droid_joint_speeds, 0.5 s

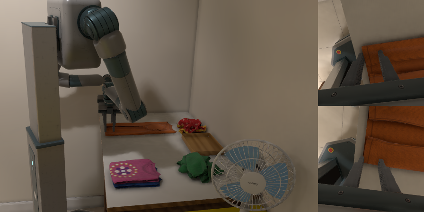R joints 24 -2 -85 94 22 -92 18, 282 168 821, 3 9 -100, 94 -34 0, 37. L joints -12 33 -13 114 38 -92 94, 330 306 820, -6 -16 -98, 94 -34 0, 37. Torso joints 938. Base. Camera -395 -1388 1539, 52 79 -32, 85 -53 5

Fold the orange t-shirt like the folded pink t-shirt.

[0.00, 0.00, -0.04, -0.09, -0.01, 0.10, 0.00, 0.71, 0.00, -0.02, -0.02, -0.08, -0.03, 0.07, -0.04, 0.71, 0.001, 0.000, 0.000, 0.000]
